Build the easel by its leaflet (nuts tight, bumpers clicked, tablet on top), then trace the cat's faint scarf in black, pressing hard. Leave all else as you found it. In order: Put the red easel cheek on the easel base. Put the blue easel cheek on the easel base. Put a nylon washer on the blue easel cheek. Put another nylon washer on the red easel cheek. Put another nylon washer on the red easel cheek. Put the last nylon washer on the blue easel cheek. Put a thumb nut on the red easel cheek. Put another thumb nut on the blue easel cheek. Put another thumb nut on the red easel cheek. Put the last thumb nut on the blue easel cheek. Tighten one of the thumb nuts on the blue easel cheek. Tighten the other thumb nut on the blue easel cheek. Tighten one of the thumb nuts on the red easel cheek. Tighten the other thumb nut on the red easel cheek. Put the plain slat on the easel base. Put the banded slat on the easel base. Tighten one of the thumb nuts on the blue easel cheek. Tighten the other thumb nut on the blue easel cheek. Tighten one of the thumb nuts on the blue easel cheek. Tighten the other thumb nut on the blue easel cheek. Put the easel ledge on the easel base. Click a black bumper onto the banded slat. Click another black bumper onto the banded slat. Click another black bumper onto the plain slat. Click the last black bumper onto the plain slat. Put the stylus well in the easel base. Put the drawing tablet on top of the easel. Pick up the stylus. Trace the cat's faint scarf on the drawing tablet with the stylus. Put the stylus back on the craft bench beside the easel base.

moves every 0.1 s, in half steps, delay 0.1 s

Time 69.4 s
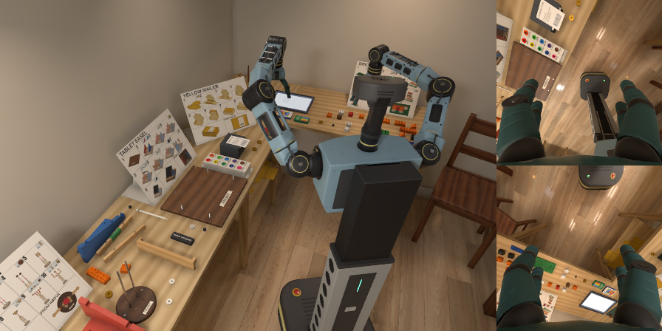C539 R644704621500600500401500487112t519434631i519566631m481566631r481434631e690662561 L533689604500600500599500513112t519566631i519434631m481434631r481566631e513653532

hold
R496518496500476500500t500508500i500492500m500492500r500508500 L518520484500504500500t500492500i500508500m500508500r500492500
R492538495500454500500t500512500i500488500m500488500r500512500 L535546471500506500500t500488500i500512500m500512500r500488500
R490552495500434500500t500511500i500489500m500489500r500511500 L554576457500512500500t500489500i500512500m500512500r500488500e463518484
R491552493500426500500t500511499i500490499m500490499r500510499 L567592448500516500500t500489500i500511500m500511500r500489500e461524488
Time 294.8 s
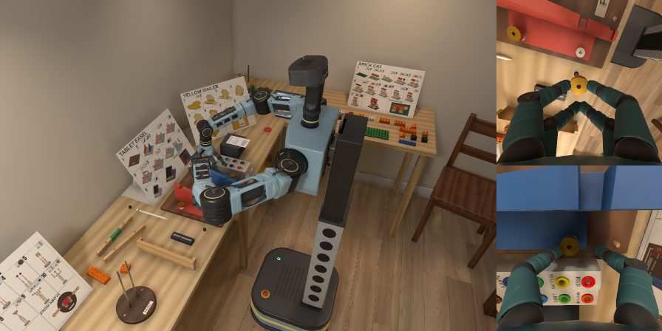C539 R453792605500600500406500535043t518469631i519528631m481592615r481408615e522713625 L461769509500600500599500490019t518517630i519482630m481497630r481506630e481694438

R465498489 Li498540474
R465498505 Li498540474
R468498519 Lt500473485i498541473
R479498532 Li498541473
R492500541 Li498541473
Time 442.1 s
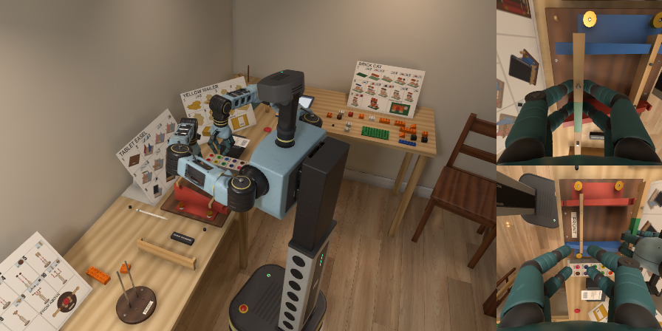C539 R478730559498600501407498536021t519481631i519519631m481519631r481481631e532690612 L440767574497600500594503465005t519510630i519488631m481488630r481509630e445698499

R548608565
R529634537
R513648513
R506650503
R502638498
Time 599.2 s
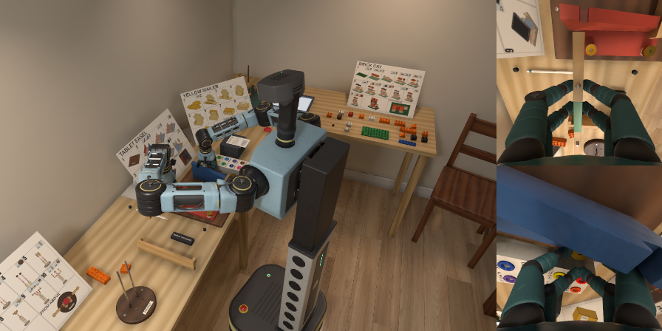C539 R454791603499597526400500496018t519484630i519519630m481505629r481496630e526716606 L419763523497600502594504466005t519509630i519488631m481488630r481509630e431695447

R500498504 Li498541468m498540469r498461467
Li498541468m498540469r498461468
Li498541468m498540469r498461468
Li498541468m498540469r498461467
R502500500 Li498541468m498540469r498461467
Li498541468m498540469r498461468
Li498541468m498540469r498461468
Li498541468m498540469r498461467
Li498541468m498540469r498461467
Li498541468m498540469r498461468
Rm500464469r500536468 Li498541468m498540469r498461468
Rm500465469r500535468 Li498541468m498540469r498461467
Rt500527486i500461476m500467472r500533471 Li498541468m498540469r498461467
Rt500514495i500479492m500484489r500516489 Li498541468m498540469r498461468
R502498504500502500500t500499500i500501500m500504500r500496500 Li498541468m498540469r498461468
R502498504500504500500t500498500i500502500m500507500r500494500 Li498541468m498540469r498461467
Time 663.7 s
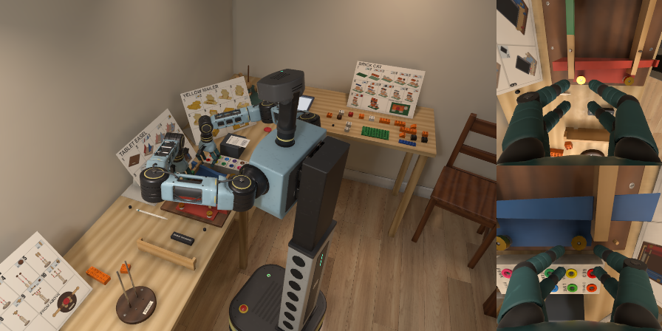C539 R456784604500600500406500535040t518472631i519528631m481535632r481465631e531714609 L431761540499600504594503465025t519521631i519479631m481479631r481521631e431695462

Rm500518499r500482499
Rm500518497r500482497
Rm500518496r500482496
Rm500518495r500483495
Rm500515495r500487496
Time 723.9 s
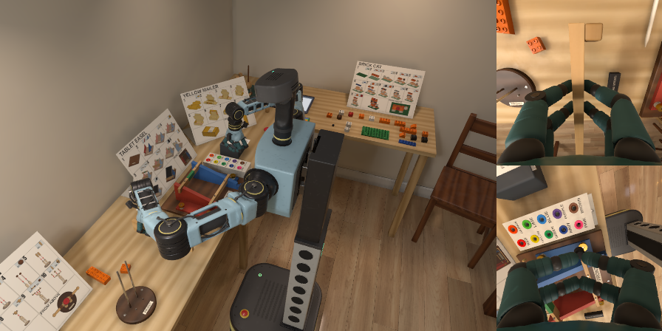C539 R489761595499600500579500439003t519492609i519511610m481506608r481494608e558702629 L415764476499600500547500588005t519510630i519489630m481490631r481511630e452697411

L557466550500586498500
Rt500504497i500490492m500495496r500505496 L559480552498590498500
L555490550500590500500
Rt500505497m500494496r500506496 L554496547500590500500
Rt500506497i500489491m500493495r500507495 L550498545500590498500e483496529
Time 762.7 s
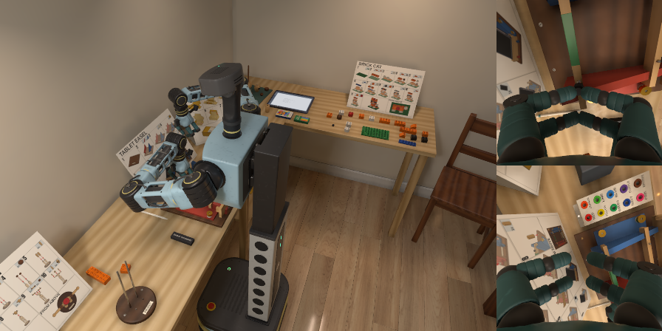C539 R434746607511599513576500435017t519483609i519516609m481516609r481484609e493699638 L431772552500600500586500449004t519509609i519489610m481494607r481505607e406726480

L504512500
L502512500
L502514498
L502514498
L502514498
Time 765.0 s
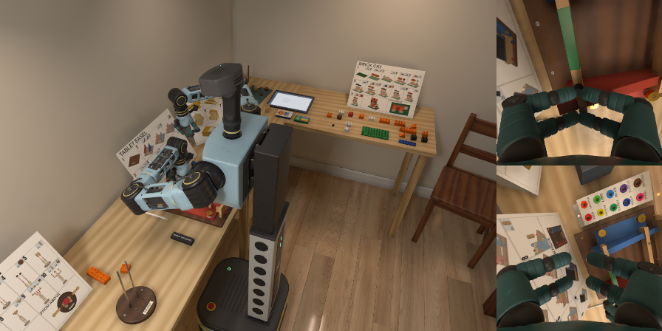C539 R434746607511599513576500435017t519483609i519516609m481516609r481484609e493699638 L431777552500600502586501449004t519510608i519489608m481493607r481506607e406728479

L502486498t500507500i500493500m500492500r500508500
L502484496i500496500m500493501r500508501
Lm500494501
Lm500497501r500504501
L500498498t500500501m500498501r500502501
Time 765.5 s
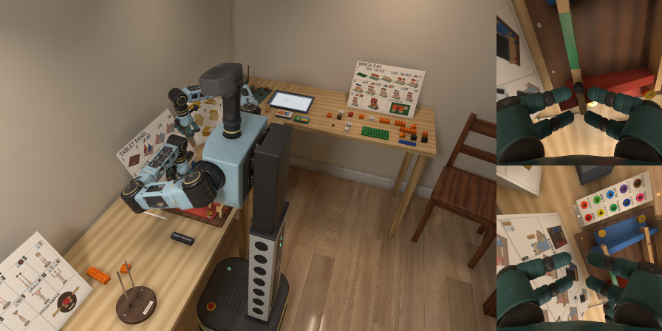C539 R434746607511599513576500435017t519483609i519516609m481516609r481484609e493699638 L431775553500600501586501449017t519517608i519483609m481485608r481515608e406727480

hold
hold
hold
L492476481500490500500t500501500i500499500m500498500r500502500
L480452460500478500500
L461440426500454500500e470470433
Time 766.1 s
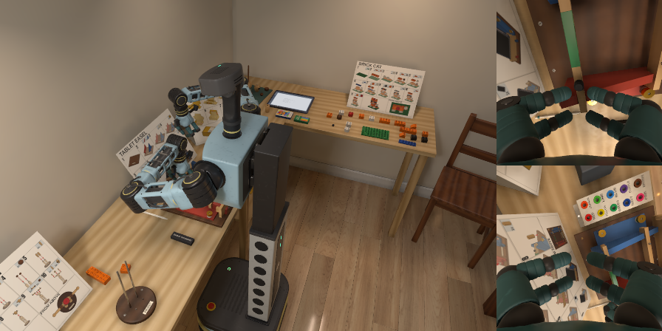C539 R434746607511599513576500435017t519483609i519516609m481516609r481484609e493699638 L429771550499600501588501453018t519517609i519483609m481483609r481517609e405726478

L447446400500434500500t500501500e467464404
L441456388500418500500e472462391
L440462390498412500500e479458385
L444466394498410500500e489458388
L445470400498408498500
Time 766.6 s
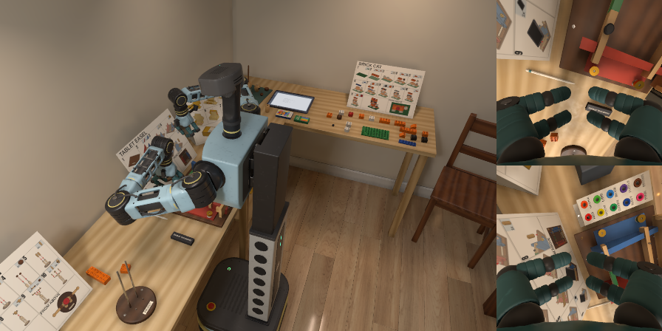C539 R434746607511599513576500435017t519483609i519516609m481516609r481484609e493699638 L419762532499600501600501499019t519518609i519482609m481482609r481518609e400720460

L449470403498408498500
L449472403498408498500
L449472403498410500500
L449472405498410500500
L449472403498410498500
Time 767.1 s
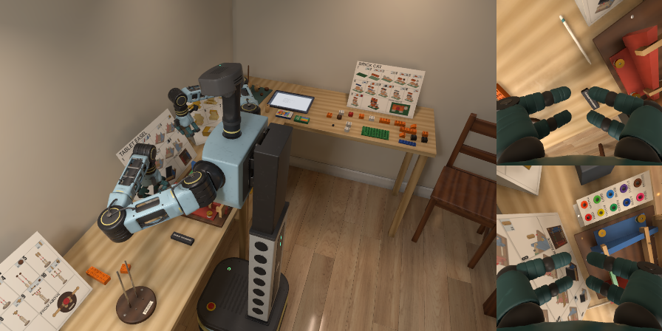C539 R434746607511599513576500435017t519483609i519516609m481516609r481484609e494699638 L407756510499600501575500566020t519518609i519482609m481482609r481518609e404714434

L447470400498408498500
L444468394498408500500
L440466390498410500500
L439466388498418500500
L442468392498428500500
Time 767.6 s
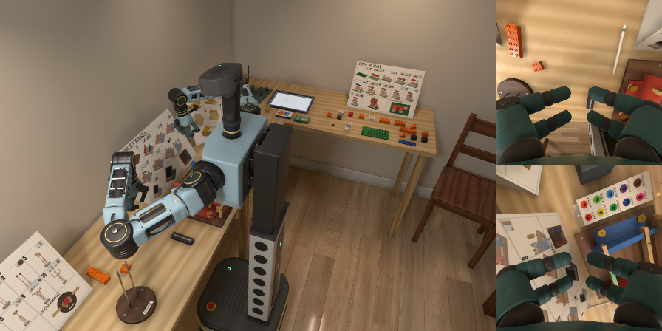C539 R434746607511599513576500435017t519483609i519516609m481516609r481484609e493699638 L394749488500600501519499598020t519518609i519482609m481482609r481518609e414708415

L459476424498452500500
hold
L495496487
hold
hold
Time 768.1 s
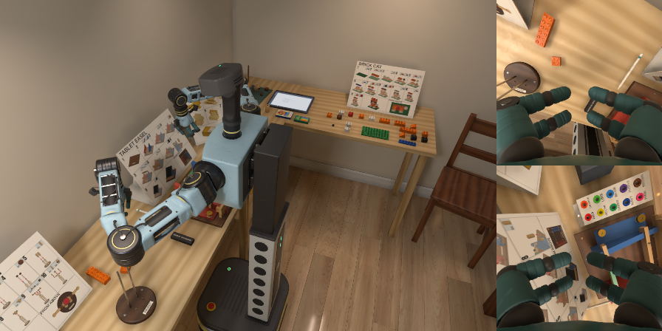C539 R434746607511599513576500435017t519483609i519516609m481516609r481484609e493699638 L389746478500600500498500600020t519518609i519482609m481482609r481518609e419705409

hold
hold
L502498500
hold
L502498502
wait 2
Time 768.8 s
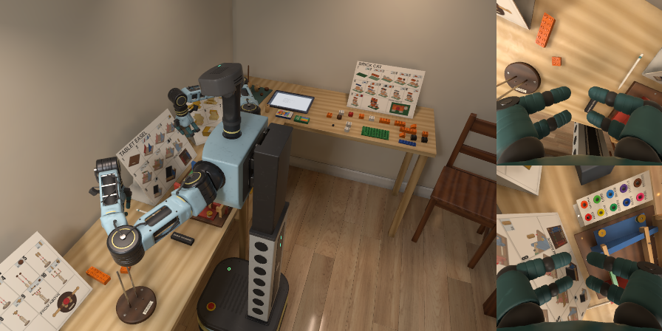C539 R434746607511599513576500435017t519483609i519516609m481516609r481484609e493699638 L389746478500600500498500600020t519518609i519482609m481482609r481518609e419705409

hold
B499500501
B491502510
B477506527
B462510545
B451513557
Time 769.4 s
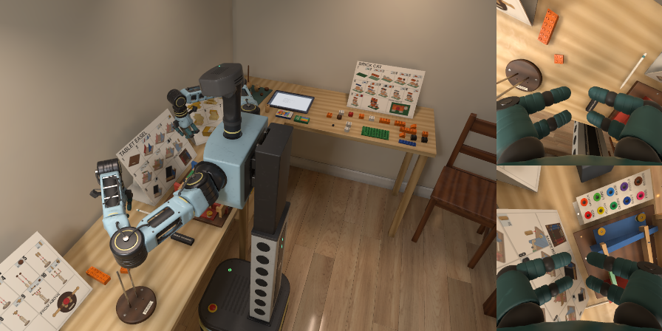C539 R433747601511599513579499438017t519483609i519516609m481516609r481484609e492699632 L394747471501600499493501600020t519518609i519482609m481482609r481518609e433705399

B446514563
B448513560
B457510550
B471507534
B487503515
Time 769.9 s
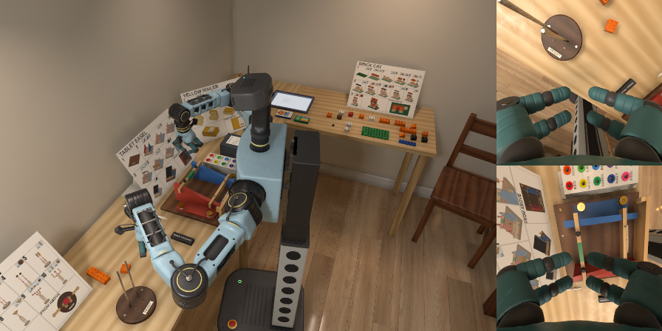C539 R440745570507598516589501455017t519483609i519516609m481516609r481484609e489699615 L428746435500600500474500596020t519518609i519482609m481482609r481518609e475705376

hold
hold
hold
hold
hold
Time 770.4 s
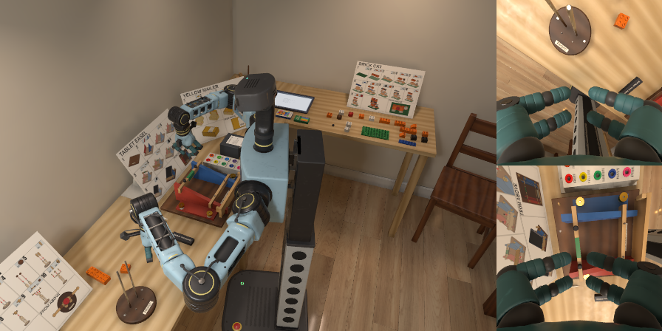C539 R439746570508598515590500456017t519483609i519516609m481516609r481484609e489699615 L429746434501600500473500596020t519518609i519482609m481482609r481518609e476705375

hold
hold
L498500496
L491500471500496500500
L482498436500490500500
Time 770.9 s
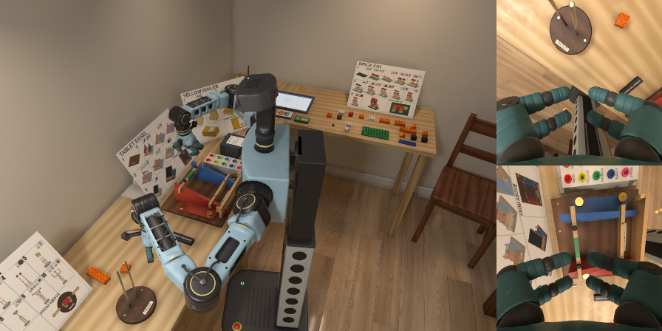C539 R439746570508599515590500456017t519483609i519516609m481516609r481484609e489699615 L429746434500600500473500596020t519518609i519482609m481482609r481518609e477705375

L472498399500482500500
L462498374500476500500
L455498359500470502500
L452498353498466502500
L452498351498462502500
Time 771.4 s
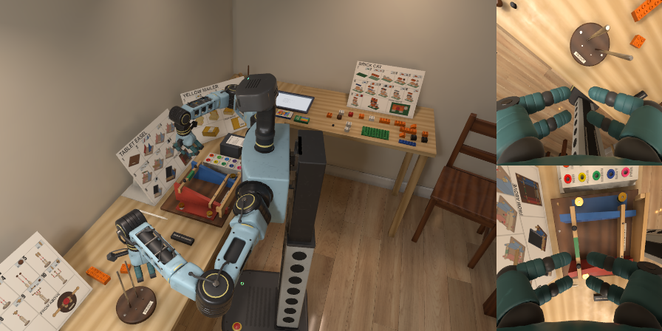C539 R440746569507599515590500456017t519483609i519516609m481516609r481484609e489699615 L423746414501600501460500592020t519518609i519482609m481482609r481518609e485702371

L454498349498460502500
L454498349498460502500
L454500349498462502500
L454510353498464502500
L455526359496466502500
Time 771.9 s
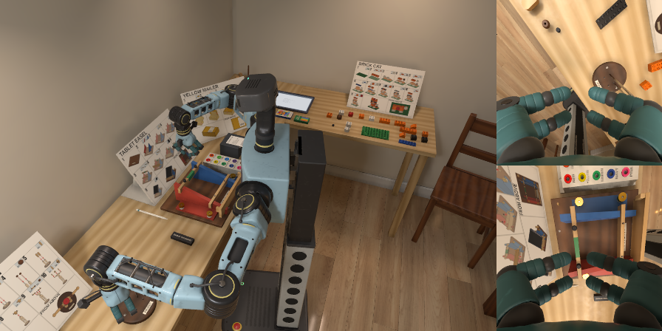C539 R440746569507599515590500456017t519483609i519516609m481516609r481484609e489699615 L411746379501600501434499576020t519518609i519482609m481482609r481518609e486702371

L463562382496468502500
L473598411496474502500
L483626446496482502500e477526514
L492634475
L499622492
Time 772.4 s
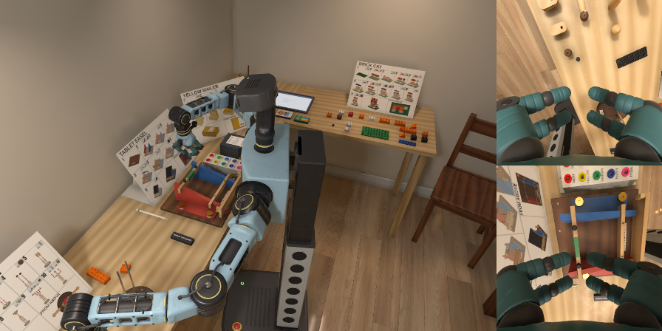C539 R439746569507599516590500456017t519483609i519516609m481516609r481484609e489699615 L404763358501600501421500561020t519518609i519482609m481482609r481518609e479707374

L502600500
L502564502
hold
L502508504
hold
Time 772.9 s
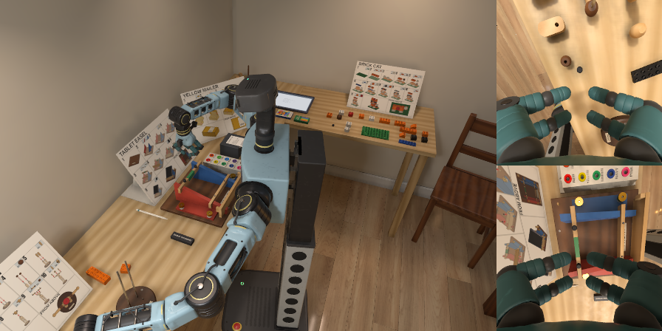C539 R439746569508598516590500456017t519483609i519516609m481516609r481484609e489699615 L404780357500600500421500561020t519518609i519482609m481482609r481518609e478711375

hold
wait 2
L502498500
L502500500500496500500
L496506504500476500500
L491512507500452500500
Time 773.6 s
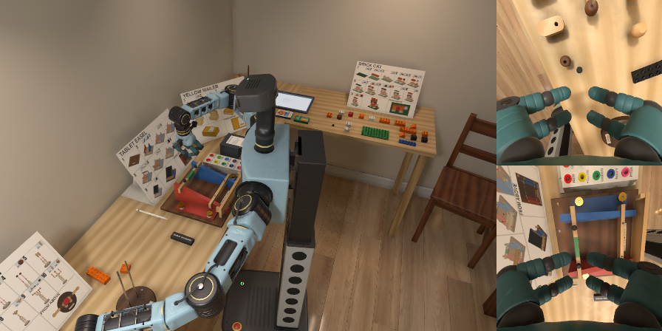C539 R440746569508598516590500456017t519483609i519516609m481516609r481484609e489699615 L404780357500600500419500558020t519518609i519482609m481482609r481518609e477711375

L489518509500434500500
L491522507500428500500
L495532506500440500500
L498540502500458502500
L500534502498478502500
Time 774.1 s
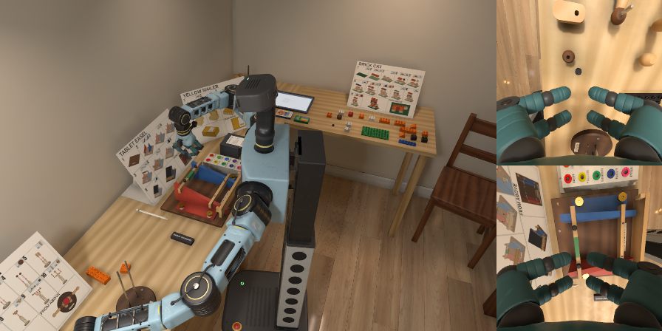C539 R439746569508598516590500456017t519483609i519516609m481516609r481484609e489699615 L402785358500600500402500520020t519518609i519482609m481482609r481518609e475713377

hold
hold
L504498502500500500500
hold
hold
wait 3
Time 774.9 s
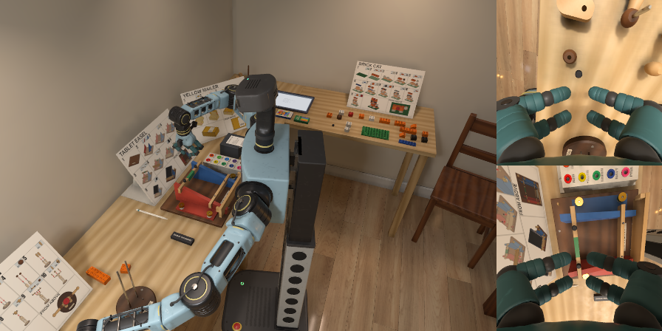C539 R439746569508598516590500456017t519483609i519516609m481516609r481484609e489699615 L402789359500600500401500513020t519518609i519482609m481482609r481518609e474715378

L502496502
hold
hold
L502498502
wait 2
L502522502
L502548502
L502568502
L502570500
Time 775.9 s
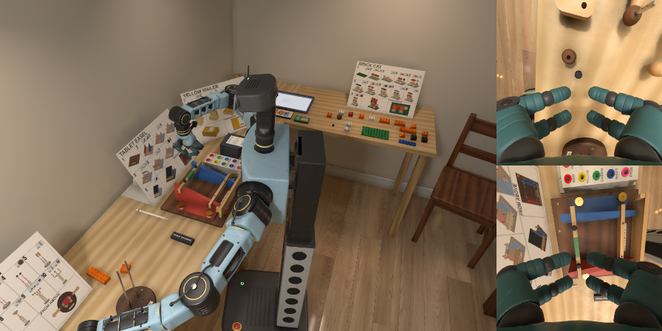C539 R440746569507599516590500456017t519483609i519516609m481516609r481484609e489699615 L402793359500600500401500514020t519518609i519482609m481482609r481518609e472718380

L502560500
L504546500
L502528502
hold
hold
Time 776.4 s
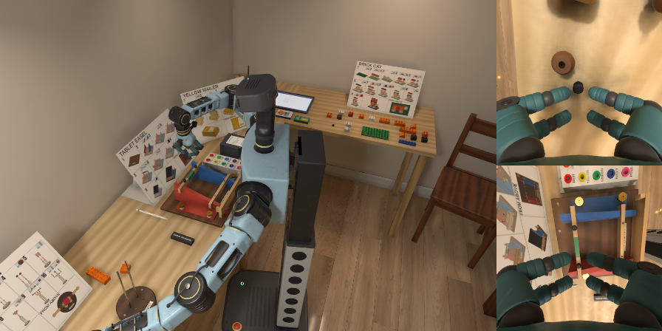C539 R439746569508598516590500456017t519483609i519516609m481516609r481484609e489699615 L402804359500600500401500513020t519518609i519482609m481482609r481518609e469722384

hold
hold
Lt500495500i500505500m500505500r500495500
hold
Lt500495499m500505500
Lt500495499i500505500m500505500r500495500
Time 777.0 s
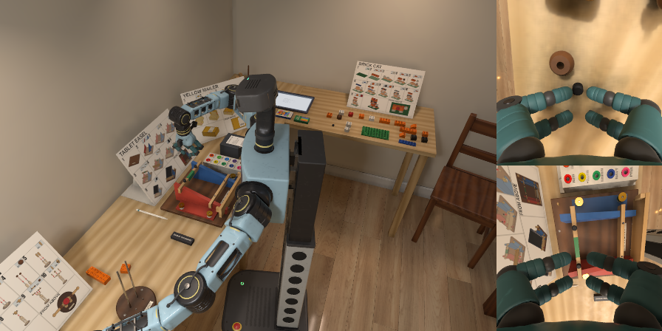C539 R440746569508598516590500456017t519483609i519516609m481516609r481484609e489699615 L402805359500600500401500513012t519514609i519486609m481486609r481514609e469722384

Lt500495500i500505500m500505500r500495500
Lt500495500m500505500r500495500
Lt500501500i500499500m500505500r500495500
Lm500505501r500495501
Lt500499500i500501500m500500499r500500499
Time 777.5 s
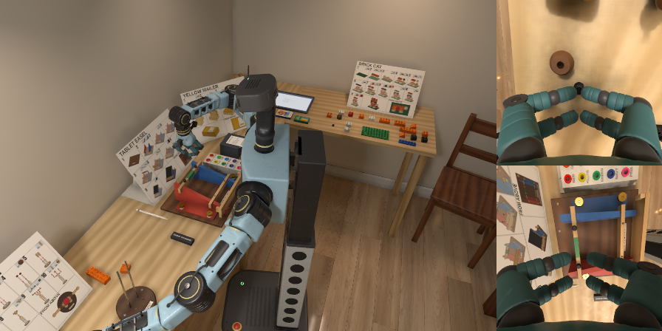C539 R440746569508599516590500456017t519483609i519516609m481516609r481484609e489699615 L402804359500600500401500513004t519510609i519489609m481492609r481508609e469722384

Lt500496498i500505497m500502497r500498497
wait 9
L502496500
L502494500
L502490500
L504482502
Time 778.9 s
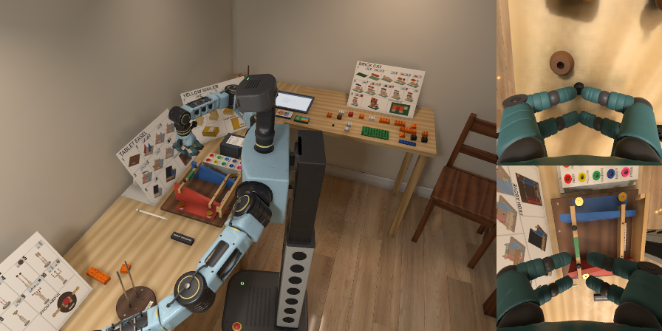C539 R439746569508598516590500456017t519483609i519516609m481516609r481484609e489699615 L402804359500600500401500513004t519510609i519489609m481493607r481507607e469722384

L504468502
L504466502
L502474500
hold
hold
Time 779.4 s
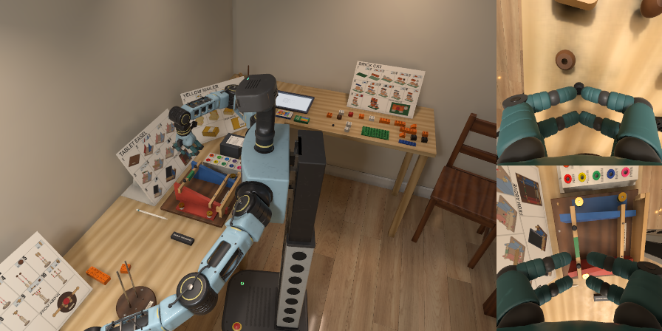C539 R440746569508598516590500456017t519483609i519516609m481516609r481484609e489699615 L402799359500600500401500513004t519510609i519489609m481493607r481507607e471720382

hold
hold
R506498525 L504464502
R509498549 L504428502
R510500579 L502384500
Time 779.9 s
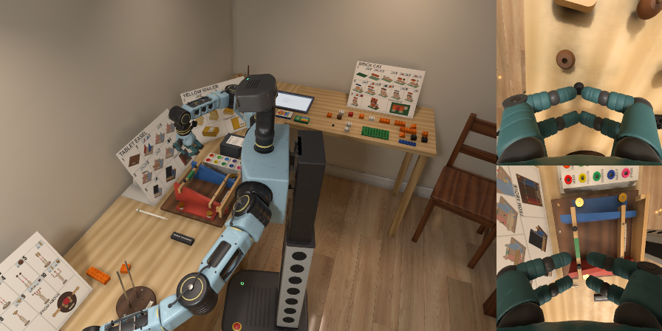C539 R440746572508598516590500456017t519483609i519516609m481516609r481484609e492699616 L402795359500600500401500513004t519510609i519489609m481493607r481507607e473718380

R513500594 L502360502e521444474
R513500598 L502344502
R512498588 L504340502500504498500
R508500559 L505340509502518498500
R505500531 L510344519502534498500
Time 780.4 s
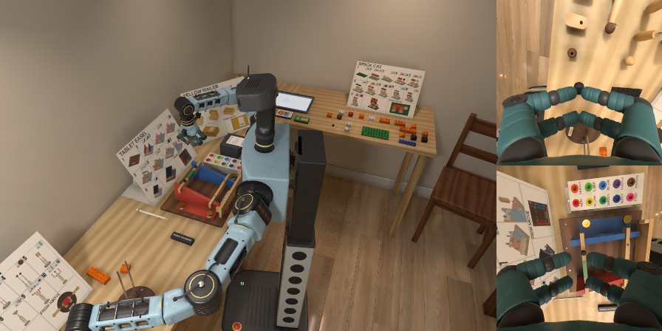C539 R442746591507599515590500456017t519483609i519516609m481516609r481484609e504698620 L402764359499600499401500516004t519509609i519489609m481493607r481507607e477707375

L521362550502548498500
L532388585500556498500t500496498i500506497m500503498r500497498
L545428619500562498500
L553460640500566498500i500507495m500504497r500496497
L558486650502570498500t500495497i500508495m500505497r500495497
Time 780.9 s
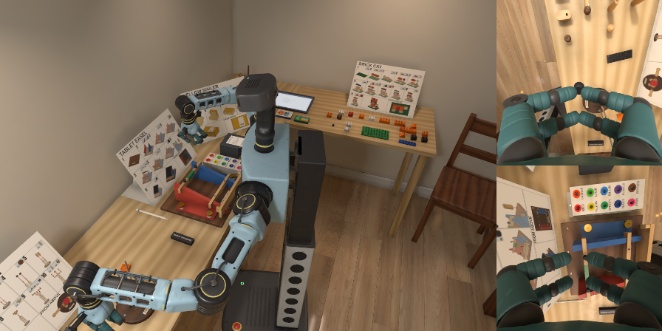C539 R442746592508598516590500456017t519483609i519516609m481516609r481484609e505698620 L407743374499600499413500549003t519509609i519490609m481494607r481506607e482702372

R502498500 L557496654502572498500
L557500654502576498500t500494496i500509494m500506497r500494497
L557500654502578496500i500510493m500506496r500494496
L557500654502580496500
L557500654502582496500e458512516
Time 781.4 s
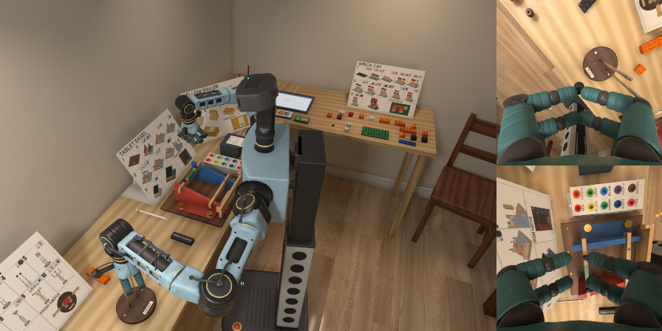C539 R442746592508598516590500456017t519483609i519516609m481516609r481484609e504698620 L420742409499600498455501589003t519509609i519490609m481494607r481506607e484702371

L557500654502584498500e445516525
L557500654504586498500e435518532
L557500654504588498500e421524545
L557500654502588498500e408528561
L557498654502588498500e400522577
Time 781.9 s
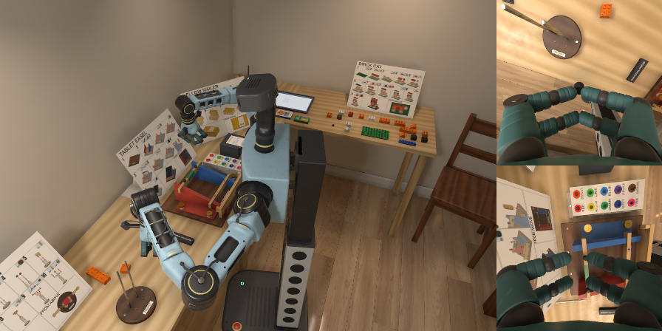C539 R442746592508598516590500456017t519483609i519516609m481516609r481484609e504699620 L431742441499600499516501599003t519509609i519490609m481494607r481506607e470706379

L557500654502588498500e399504587
L557498654502586498500e400484599
L557500654502586498500e405470607
L558498652502584498500e411468626
Re498498500 L558500652502584498500e422474637
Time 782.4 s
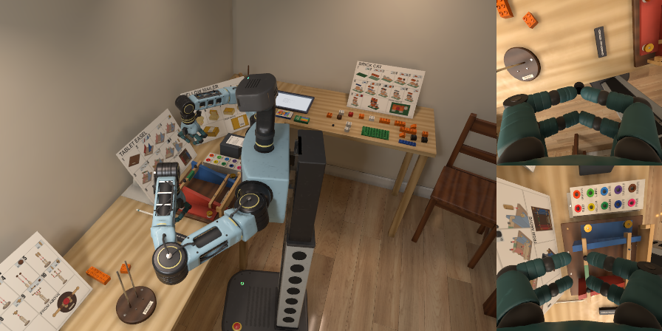C539 R442746592508598516590500456017t519483609i519516609m481516609r481484609e504699620 L442742474500600499571501571003t519509609i519490609m481494607r481506607e449703400

L558500652502582500500
L558498652502580500500
L560500652504578500500
L560500652504574498500
L560500652504570498500
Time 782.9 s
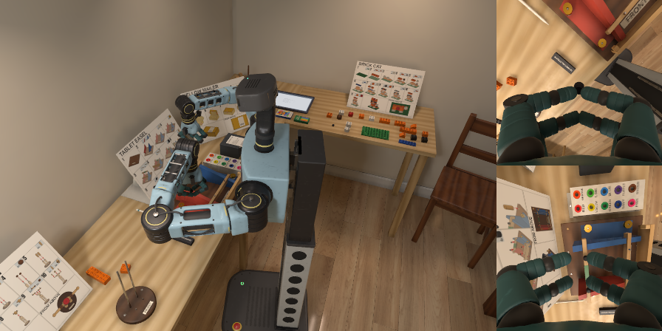C539 R442746592508598516590500456017t519483609i519516609m481516609r481484609e505698620 L454742506500600499598500521003t519509609i519490609m481494607r481506607e439701433

L558504650504568500500
L556526644504564500500
L551554632504560500500
L539594598504550500500
L526624563504540500500
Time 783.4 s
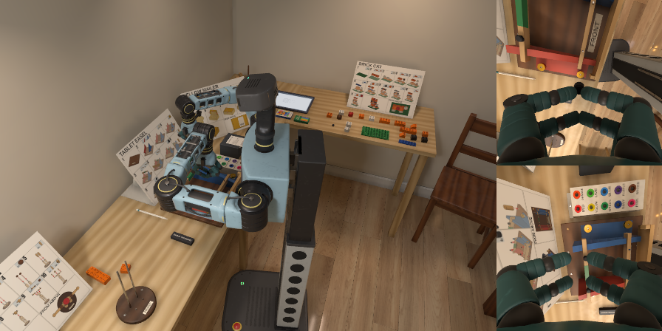C539 R442746592507599516590500456017t519483609i519516609m481516609r481484609e504698620 L464750535501600498597499476003t519509609i519490609m481494607r481506607e444703462

L513642529504526500500
L507644509
L504628500
L504606498
L502568498
